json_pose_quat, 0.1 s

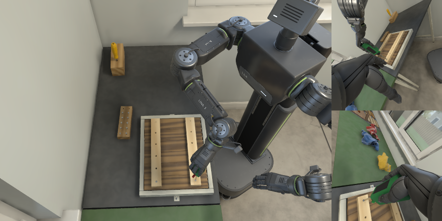R 496 158 1006, 4 -1 -100, 97 24 4, 36, tips 8 12 106, 21 60 109, 2 62 109, -14 61 105, -27 45 93. L 330 342 1018, 0 0 -100, -50 87 -1, 81, tips 13 10 103, 18 -89 104, 3 -90 105, -11 -90 102, -24 -88 86. Base. Camera 808 406 1993, -29 -46 -84, -85 53 0
{"right": {"position": [0.496, 0.158, 1.006], "rotation": [0.018, 0.616, 0.787, 0.010], "gripper": 0.036, "thumb": [0.008, 0.012, 0.106], "index": [0.021, 0.060, 0.109], "middle": [0.002, 0.062, 0.109], "ring": [-0.014, 0.061, 0.105], "little": [-0.027, 0.045, 0.093]}, "left": {"position": [0.330, 0.342, 1.018], "rotation": [0.001, -0.258, 0.966, -0.003], "gripper": 0.081, "thumb": [0.013, 0.010, 0.103], "index": [0.018, -0.089, 0.104], "middle": [0.003, -0.090, 0.105], "ring": [-0.011, -0.090, 0.102], "little": [-0.024, -0.088, 0.086]}, "base": [0.000, 0.000, 0.000]}

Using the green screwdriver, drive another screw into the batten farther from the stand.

{"right": {"position": [0.496, 0.157, 0.995], "rotation": [0.015, 0.619, 0.785, 0.007], "gripper": 0.021, "thumb": [0.008, 0.032, 0.103], "index": [0.020, 0.057, 0.109], "middle": [0.003, 0.053, 0.108], "ring": [-0.012, 0.050, 0.102], "little": [-0.024, 0.044, 0.093]}, "left": {"position": [0.331, 0.342, 1.018], "rotation": [0.000, -0.258, 0.966, -0.002]}}
